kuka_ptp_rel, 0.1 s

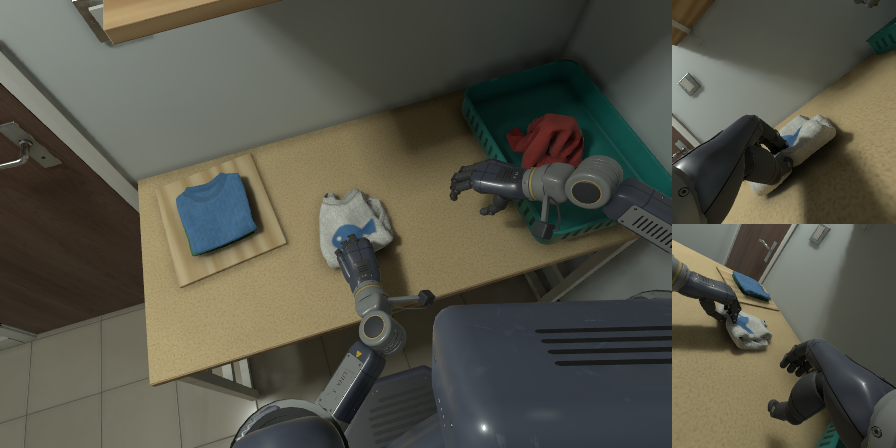R joints 83 77 -94 115 91 -41 -19, 446 -201 933, 18 18 -97, 69 68 26, 51, tips 15 14 124, 21 80 125, 4 80 125, -13 81 121, -28 82 110. L joints -80 -12 30 110 -55 -57 65, 451 40 832, 57 0 -82, -82 1 -57, 2, tips 15 -41 123, 20 -58 126, 3 -57 126, -12 -50 122, -28 -52 109. Torso joints 537. Base. Camera 86 115 1687, 46 -4 -88, -26 -96 -9

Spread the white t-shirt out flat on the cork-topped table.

R: GRIP(51.8)
L: PTP_REL {A1 2.59, A2 0.31, A3 -2.12, A4 0.05, A5 -0.18, A6 0.46, A7 -0.46}
L: GRIP(0.0)
